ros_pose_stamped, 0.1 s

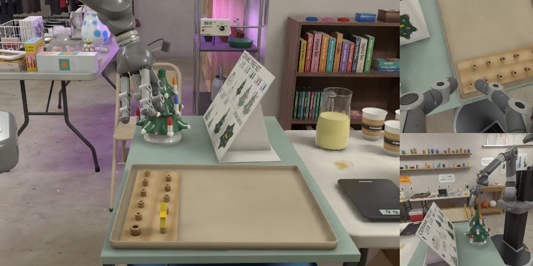R 515 -85 201, 29 -28 -92, -61 -79 5, 27, tips 0 -26 176, 30 125 157, 0 24 178, -30 122 159. Base. Camera 193 -1164 555, 36 86 -36, 93 -38 2
pose: {position: {x: 0.5145, y: -0.0851, z: 0.2010}, orientation: {x: 0.929, y: -0.309, z: 0.186, w: 0.088}}
gripper: {position: 0.0272}
thumb: {thumb_x: 0.0000, thumb_y: -0.0264, thumb_z: 0.1760}
index: {index_x: 0.0303, index_y: 0.1246, index_z: 0.1572}
middle: {middle_x: 0.0000, middle_y: 0.0241, middle_z: 0.1784}
ring: {ring_x: -0.0303, ring_y: 0.1222, ring_z: 0.1593}
base: {forward: 0.0000, left: 0.0000, turn_left: 0.000}

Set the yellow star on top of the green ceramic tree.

pose: {position: {x: 0.5052, y: -0.1208, z: 0.1910}, orientation: {x: 0.900, y: -0.384, z: 0.175, w: 0.107}}
gripper: {position: 0.0273}
thumb: {thumb_x: 0.0000, thumb_y: -0.0265, thumb_z: 0.1761}
index: {index_x: 0.0303, index_y: 0.1245, index_z: 0.1572}
middle: {middle_x: 0.0000, middle_y: 0.0240, middle_z: 0.1784}
ring: {ring_x: -0.0303, ring_y: 0.1260, ring_z: 0.1554}
